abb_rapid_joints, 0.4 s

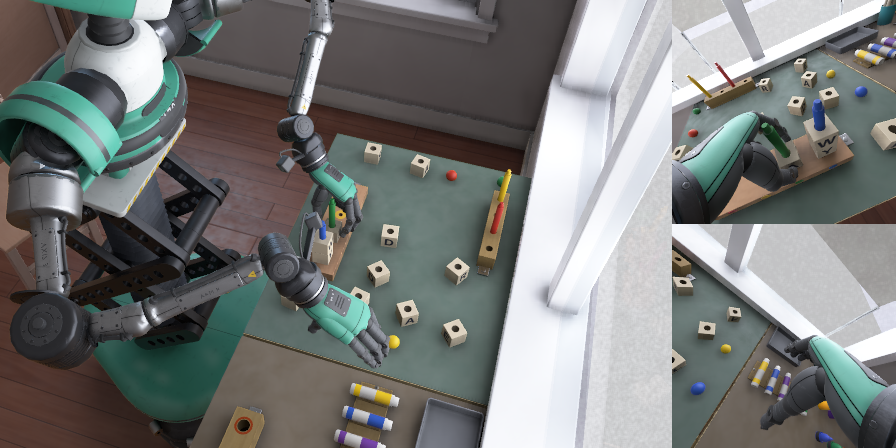R joints 61 61 -50 109 51 -72 41, 562 -268 175, 0 -1 -100, 100 0 0, 96, tips 15 -12 123, 21 106 124, 4 106 125, -13 107 122, -28 104 102. L joints 103 41 -127 125 23 -51 121, 437 42 53, 0 -31 -95, -100 0 0, 39, tips 14 -19 124, 24 -72 126, 7 -73 125, -10 -43 56, -22 -42 51. Torso joints 225. Base. Camera 708 -805 1157, -19 60 -78, 95 31 1
T_ROB_R: MoveAbsJ [60.7,61.2,-50.3,108.6,51.0,-72.4,41.1], vmax, fine, tool0;
T_ROB_R: g_MoveTo 96.0;
T_ROB_R: Set_thumb [15.0,-12.0,123.1];
T_ROB_R: Set_index [21.1,105.7,124.2];
T_ROB_R: Set_middle [4.0,106.3,125.3];
T_ROB_R: Set_ring [-12.5,106.7,121.6];
T_ROB_R: Set_little [-28.1,104.4,102.2];
T_ROB_L: MoveAbsJ [103.2,41.4,-127.1,124.6,23.5,-51.5,121.2], vmax, fine, tool0;
T_ROB_L: g_MoveTo 38.5;
T_ROB_L: Set_thumb [14.2,-19.0,124.4];
T_ROB_L: Set_index [23.9,-72.3,125.6];
T_ROB_L: Set_middle [6.5,-72.8,125.5];
T_ROB_L: Set_ring [-10.2,-42.6,56.2];
T_ROB_L: Set_little [-21.9,-41.6,50.9];
Set_torso [224.9];
Set_base [0.0,0.0,0.0];

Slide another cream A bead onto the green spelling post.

T_ROB_R: MoveAbsJ [61.0,61.3,-50.1,108.8,51.1,-72.6,41.1], vmax, fine, tool0;
T_ROB_L: MoveAbsJ [104.5,43.4,-124.9,126.4,27.0,-51.8,116.9], vmax, fine, tool0;
T_ROB_L: g_MoveTo 40.9;
T_ROB_L: Set_thumb [14.3,-18.5,124.4];
T_ROB_L: Set_index [23.9,-74.0,125.6];
T_ROB_L: Set_middle [6.5,-74.2,125.5];
T_ROB_L: Set_ring [-10.1,-40.6,64.3];
T_ROB_L: Set_little [-21.0,-39.4,56.1];
Set_torso [223.4];
